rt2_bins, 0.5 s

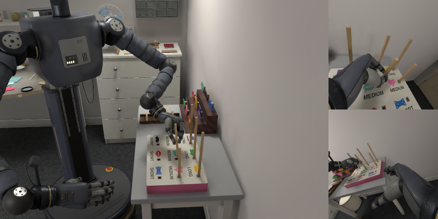R 545 -212 126, -39 80 -46, 88 47 8, 96, tips 15 -12 123, 21 106 124, 4 106 125, -13 107 122, -28 104 102. L 573 146 128, 63 -51 -59, -65 -76 -3, 0, tips 15 -37 124, 16 -56 125, 7 -45 63, -10 -43 56, -22 -42 51. Base. Camera 1164 -497 719, -64 62 -46, 70 71 -1

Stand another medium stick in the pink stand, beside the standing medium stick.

0 128 128 128 128 128 128 0 128 128 128 128 128 128 128 128 128 128 128 128 128 128 128 128 127 129 116 137 141 255 128 128 128 128 128 128 128 128 128 128 128 128 128 128 128 128 128 128
